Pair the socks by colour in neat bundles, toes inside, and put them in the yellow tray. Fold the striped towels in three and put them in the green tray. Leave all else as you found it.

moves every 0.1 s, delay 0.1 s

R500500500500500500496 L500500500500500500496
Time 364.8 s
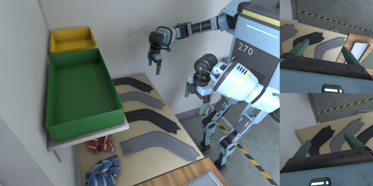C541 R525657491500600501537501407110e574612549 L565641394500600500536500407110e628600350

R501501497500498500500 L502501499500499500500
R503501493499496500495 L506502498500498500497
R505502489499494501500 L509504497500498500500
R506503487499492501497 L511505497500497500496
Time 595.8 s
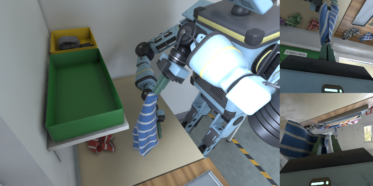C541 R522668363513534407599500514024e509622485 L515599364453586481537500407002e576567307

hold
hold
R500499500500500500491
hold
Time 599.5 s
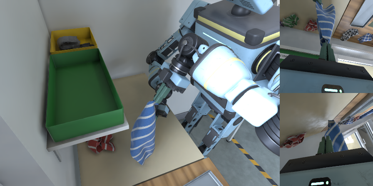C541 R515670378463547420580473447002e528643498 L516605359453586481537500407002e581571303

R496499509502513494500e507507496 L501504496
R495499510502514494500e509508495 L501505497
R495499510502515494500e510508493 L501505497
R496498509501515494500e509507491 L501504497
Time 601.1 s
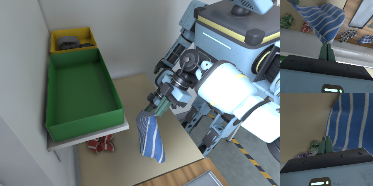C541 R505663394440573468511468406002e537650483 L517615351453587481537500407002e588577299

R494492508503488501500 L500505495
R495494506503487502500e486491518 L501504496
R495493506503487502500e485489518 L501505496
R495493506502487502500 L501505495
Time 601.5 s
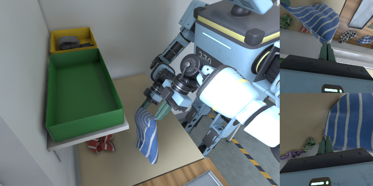C541 R503660397445574461530473408002e531646491 L517617349453586481537500407002e590578298

R496492505502487501500 L501504495
R496492505503487501500 L501504496
R496492505503487502500 L501505496
R496492505502488502500 L501505495
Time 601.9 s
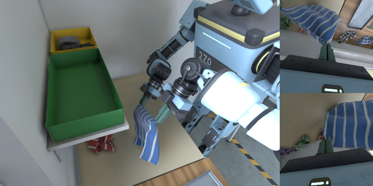C541 R501656399452574453548477415002e526642497 L518619348453586481537500407002e591580297

R496492504502488502500 L501505495
R496491504503488502500 L501505496
R496491504503488502500 L501504496
R496491503502488501500 L501504495
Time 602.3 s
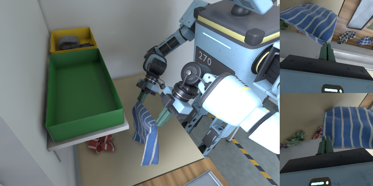C541 R500652401459574447564482425002e522637502 L518621346453586481537500407002e593581296

R496491503502488501500 L501504495
R496492503503488502500e489485510 L501504495
R496492503503488502500 L501504495
R497492503503489501500 L501504495
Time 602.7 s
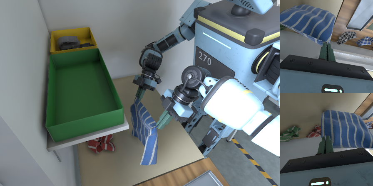C541 R498648402467575443577487438002e517631506 L518623344453586482537500407002e595582295

R497491502502489501500 L501504495
R496491503502489502500 L501504495
R496491503502490502500 L501504495
R497492502502490501500 L501504495
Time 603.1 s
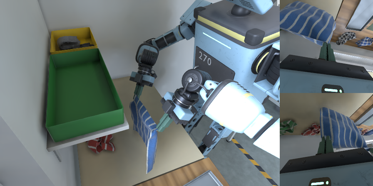C541 R497644402475576440587490451002e514626508 L519625343453586482537500407002e596583295

R497492501502490501500 L501504494
R497492501502490502500 L501504494
R497491502503490502500 L501504494e503497498
R496488501503487502500 L502505494
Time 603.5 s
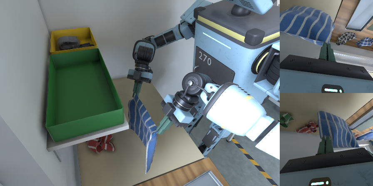C541 R497641402483578440594494465002e511621508 L519627342453586482536500407002e597583294

R495485500503484502500 L502506493
R496484500503484502500 L502507492
R497486499503485502500 L502507492
R497487499503487502500 L502506492
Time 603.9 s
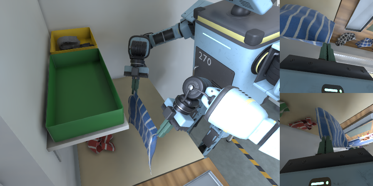C541 R496634401495580440599498489002e507615506 L519630340453586482536501407002e599584294

R497488500503489502500 L502505492
R497492501502493501500
hold
L501502496
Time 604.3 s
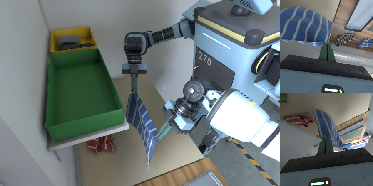C541 R495631400501582443600499500002e505613503 L519631339452586482536501407002e601584293

hold
hold
hold
hold
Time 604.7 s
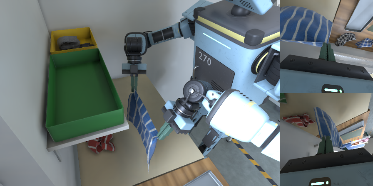C541 R495631400501582442600499500002e505613503 L519631339452586482536501407002e600584293

hold
hold
hold
hold
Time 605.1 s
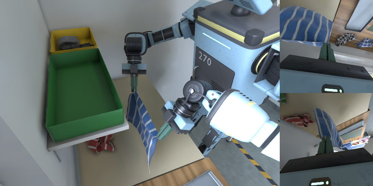C541 R495631400501582442600499500002e505613503 L519631339452586482536501407002e600584293

hold
hold
hold
hold
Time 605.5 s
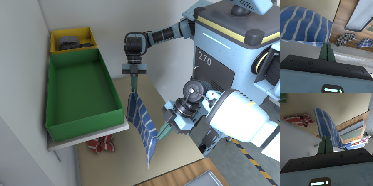C541 R495631400501582442600499500002e505613503 L519631339452586482536501407002e600584293

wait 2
R508502505504506497500 L499504496498504498500
R519505507508511494500 L496506496498510498500
R523506507510512493500 L495507497498512498500
R524505507510512492500 L494506499497513498500
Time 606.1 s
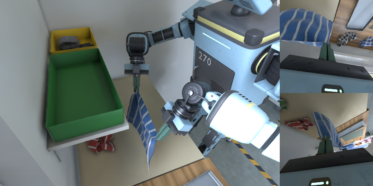C541 R501633402500586449599494490002e505613501 L518632338452587486527499404002e601585293

R523504510508513493500 L490504504496513499500
R521503514506513495500 L487503510494514501500
R520503516505513496500 L485503513493514501500
R521503515504514496500 L485502513494514501500
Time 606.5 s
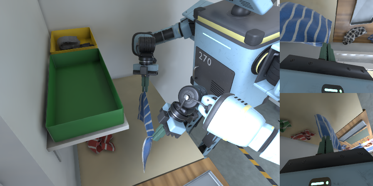C541 R510634407499591459595488471002e505613501 L513634341450586490506493400002e597586294

R521503513504514496500e501500501 L485502515494514501500
R521502512505513496500 L485502516494514502500
R520502511505513496500 L485502517493514502500e483497508
R521503509505513496500 L485503518493515501500e482496509
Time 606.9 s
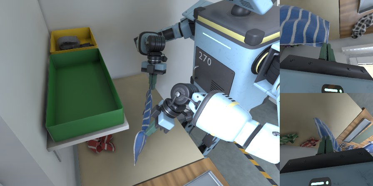C541 R520635413496594465587486452002e505614500 L507635348447585493486484402002e590585298

R520502508504513496500e498497494 L485502520494515501500
R520501507504513496500e495489495 L486501520494514501500
R519502507505513496500e494487494 L487502521494514501500
R519503506505512495500e494488492 L487503522494514502500
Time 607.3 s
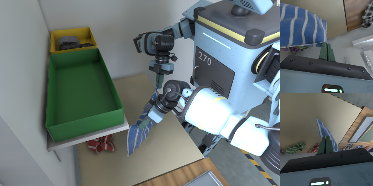C541 R528636416495596473574485435002e503611497 L500636357445584497466474410002e582584302

R518502504504512495500e494487490 L488502524494514502500
R517502504504513496500e494487489 L489502524494514501500
R514501505504512498500e494485492 L488501526495512501500
R511502506503510498500e495486495 L487502527496511501500
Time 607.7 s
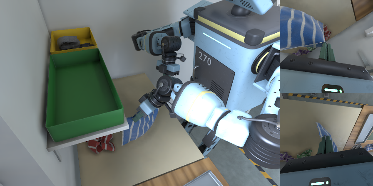C541 R536637419497598480560486421002e501605493 L495637367444583501448466422002e574584308

R509502506503509498500e497491496 L487502528496510501500
R508502506503509499500e497491495 L487503529496510501500
R508501505502509499500e496487495 L488501529496510502500
R508502504503509499500e497492494 L489502529496510501500
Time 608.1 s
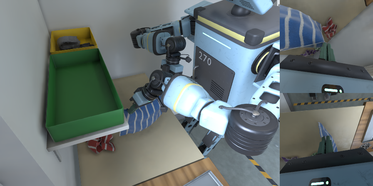C541 R540638421496599485548489413002e499600491 L488638380443582505437460433002e566584316

R507502504503509499500e499497493 L489501530495510501500
R506501504503509499500e499493495 L490500531495510501500
R505502504503509499500e497489495 L492503531496510501500
R504502501502508499500e498492494 L492503528497509501500
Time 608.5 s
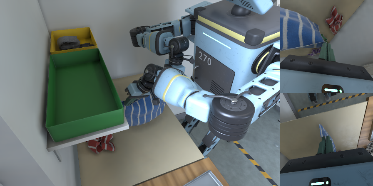C541 R543639423495599490535492407002e499596488 L484639393443582507428455446002e558583326

R504509497502505499500 L497509513498506499500
R503515492 L501514497500503498500
R503518489501500500500 L504518489502501498500
R504518488501500501500 L504518487502501497500
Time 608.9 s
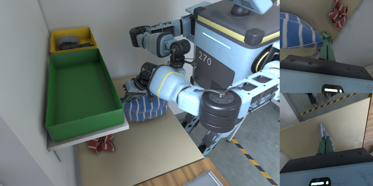C541 R544643422496600493529495404002e499599484 L483643397445583510424456453002e557586328

R505518486501500501500 L505518487502501496500
R504518485501501500500 L505518486502502496500
R505518485501501499500 L505519485501503495500
R505518484501500500500 L505519484501502495500
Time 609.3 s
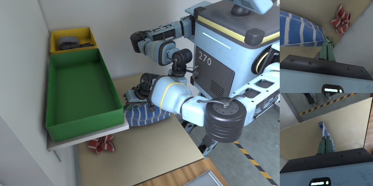C541 R546652415495600495529497404002e501604477 L485651391450586514420462453002e561590323

R505519484501500500500 L506519484502502495500
R506519485 L506519484502503495500
R505518484501500500500 L505518485501503496500
R505518484 L505519485501502495500
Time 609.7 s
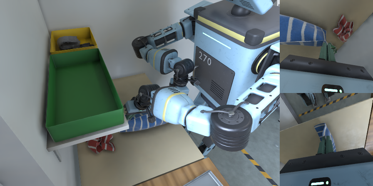C541 R549660409495600497529498404002e505609470 L487660384458589518416469456002e564594320

R506518484501500500500 L505519484502502495500e506504494
R506519484 L506518484502502495500
R506518484 L507518484502502494500
R506518484 L507519484502502494500
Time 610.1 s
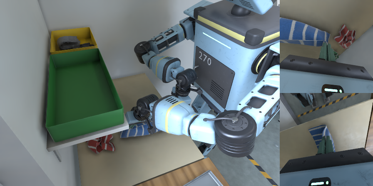C541 R552668401495600498529500404002e509614463 L490668377465591522412476458002e567596317

R506519483e508507486 L505518483502502494500
R506518483e509506486 L506518484502503494500
R506518484 L506518484502503495500
R506518484e513514489 L506518484502502495500
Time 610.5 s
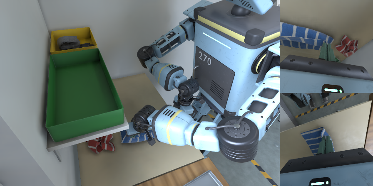C541 R554676394495600498529500404002e513617457 L493676370474593526409486461002e570600316

R506517483 L507518483501501494500
R507516483 L506516482499501494500
R507515482 L506515482498500495500
R507515483 L507515483497500495500
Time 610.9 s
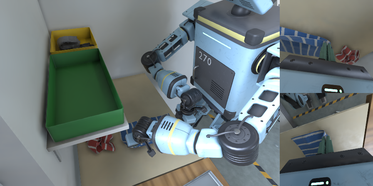C541 R557684387495600498529500404002e519622451 L496684362483595527408494462002e571604316

R506514483 L507515483497501494500
R506514484 L506514484498501495500
R504508490 L504509490499500497500
R501503496
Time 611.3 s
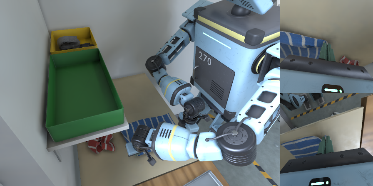C541 R560690380495600498529500404002e525624446 L499690355490597524407500463002e571606317

R500500500500501499500
hold
R500500500500500500500
R500500500
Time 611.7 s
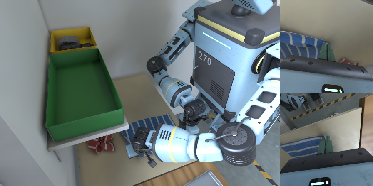C541 R560690379495600498529499404002e525624446 L499691355490597524407500463002e571606317

R500500499 L500500499
R501503497 L500502497497500499500
R502505494 L500504495495500498500
R502505494 L500504496495500498500
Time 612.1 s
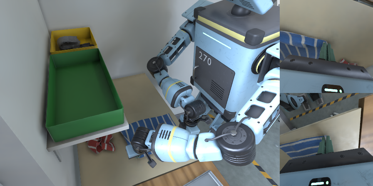C541 R561692378495600498529499404002e526625445 L499692354492598520407500463002e570606318

R502504494500500500510 L500503496495500498510
R502502496500500500507 L499502497497500499507
R502500497500500500507 L498501499499500500514
R501500496 L497500499
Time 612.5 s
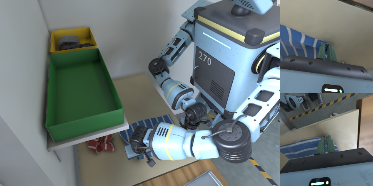C541 R562693376495600498529499404015e528625443 L499692353493599516407500463008e569606319

R502500495500500500511 L496500499500500500518e496497503
R502500495 L495500498
R502499495 L493499498500500500513
R501497496 L492498497
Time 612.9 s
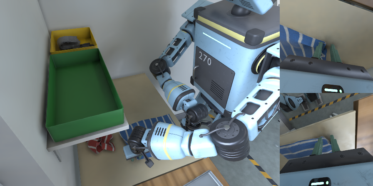C541 R563693374495600498529499404026e529625442 L496692352493599516407500463028e567605321

R501493497500500500504 L491496497
R501488498 L492494497
R500485500500500500504 L493491497499500501505
R497482503500497501500e491489500 L498488497497500502500
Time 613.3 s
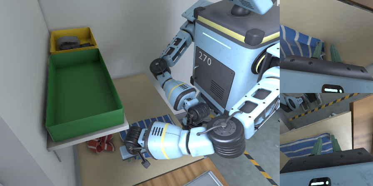C541 R563688373495600498529499404034e528623441 L493690350493599515407499463033e565605322

R494480506500494501503e487487502 L503486497495500504503
R492478509500492501500e485487506 L505485496491499507500
R490477511500491502503 L507485496489499509504
R491480509500492502500 L506486497491499508500
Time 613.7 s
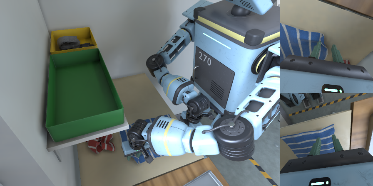C541 R559678376493600497540500408040e522617443 L495683349483599503408485463040e568598316

R493488507500494501500 L504491498494499505500
R497494503500497501500
R499498501 L501499500
L501500500500500500500
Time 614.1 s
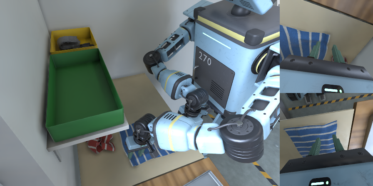C541 R558675378492600496545500411040e520615444 L496680348479598497409479463040e569595314

hold
hold
R494500506501496500500 L499501500
R487499512501491501500 L499502500500500499500
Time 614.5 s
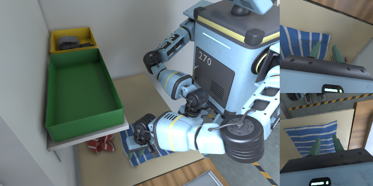C541 R557675379492600497547501412040e519615445 L496680348479598497410479463040e569595314

R482499517501488501500 L500502501500500498500
R478499520501486502497 L501502501500500498497
R475498521501484502500 L501503500500500498500
R474498520501484502500e483485523 L500504499
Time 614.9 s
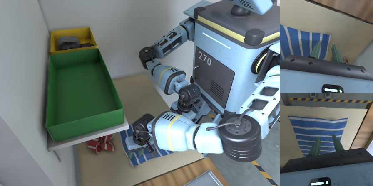C541 R547674387490599496564503423037e512612454 L496681348481598497409482463037e568596316

R478499515501486502500 L500503499500500499500
R483500511501489501500 L500502500500500498500
R485500510501491501500 L501502500
R484499510501490502500 L500502500500500499500
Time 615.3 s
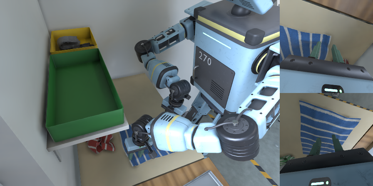C541 R539674393489599495577506437037e507607461 L496683348484599497409484463037e568597317

R480499510502487502500 L500503500501500498500
R475500511502484502497 L500503500501500498500
R471501510502482501500 L500503500500500498500
R471502508502482500500 L500504500500500497500
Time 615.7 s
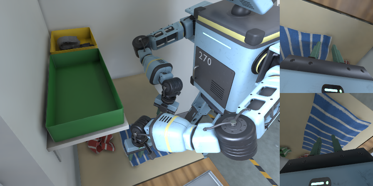C541 R528674397488599495590509457034e503603468 L496684348486599498408487463037e567598318

R476503505502485499500 L500504500
R481503503502488499500 L500503499500500498500
R483503502501489500500e497493505 L500502500
R483503502501490500500 L500502500500500499500
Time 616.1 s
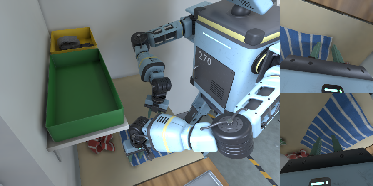C541 R518675399490599495597509476034e501600472 L496685348490599498408490463037e566599319

R482503502501490500500 L500502500500500499500
R482503501501490500500 L500502500500500499500
R482504501501490500500 L500502500500500498500
R482504501502489500500 L500502500501500498497
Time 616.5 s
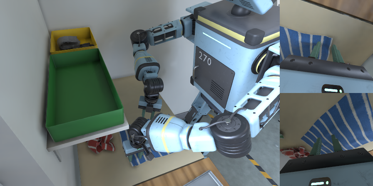C541 R510677399490599495599509492034e500599474 L496686348492600498408492463037e565599320

R476506500502487500500 L500503500501500498500
R471508498502485500500 L501503500500500498500
R471509497502485499500 L501504500500500498500
R473509496502486499500 L500504500500500498500
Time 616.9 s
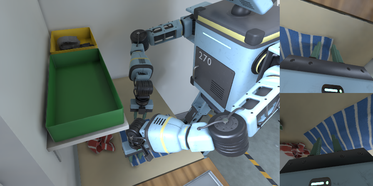C541 R499680398492600497599508513034e501599473 L496688348495600499407495463034e565601322

R476510494501489499500 L500503499500500498500
R477511493501491497500e504504486 L500503499500500498500
R478512492501492497500e505505483 L500503500500500498500
R478513492501493497500 L500503500500500498500
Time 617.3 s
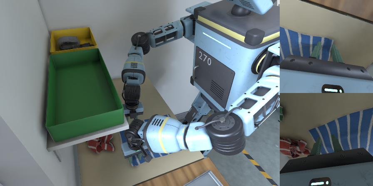C541 R488685395496600498596504528034e503601467 L496689348498600499407498463034e564602323

R481514493501494497500
R483512494501495498500 L500501500500500499497
R488509496501496499500
R493506498501497499500 L500501500
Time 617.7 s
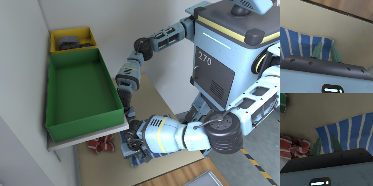C541 R481690393500600500593500536034e507605459 L496690348500600500407500463031e563602324

R496502499
hold
hold
R499504501 L500503500
R498507502 L500506500
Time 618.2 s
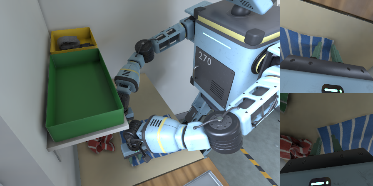C541 R480691392500600500593500537034e508606457 L496690348500600499407500463031e563603325

R498509503 L500508501e498502504
R497509504 L500508501e498502504
R498508504 L500507500e499503503
R499505502 L501506500
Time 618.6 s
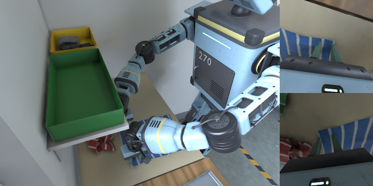C541 R479695394500600500593500537034e509608457 L496693348500600499407500463031e562604326

R499502501
L501503500
hold
R499500500500500500497
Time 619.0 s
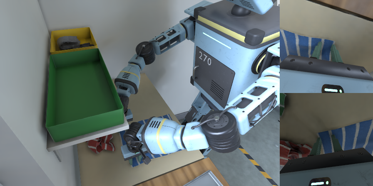C541 R479695394500600500593500537034e509609457 L496694348499600499407499463031e562604326

hold
R500502500
R500503500
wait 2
L502503500
R502503500500500500496 L503503501500500499495
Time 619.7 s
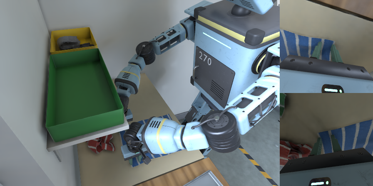C541 R478696394500600500593500537031e509609457 L496694348499600499407499463031e562604326

R502503501 L503503501
R502502501500500500495 L503503501501500499490
R503502501 L503503500
R503503501500500499495 L504503500500500500497
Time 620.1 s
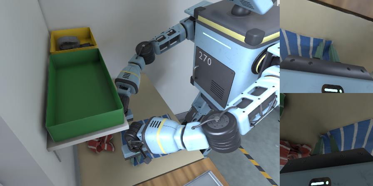C541 R479696395500600500593500537022e508609458 L497694349500600500407500463020e563604326

L504503501
R502502502500500500496 L503503501500500499495
R503502502 L503503501
R502503502500500500496 L504503501500500499497
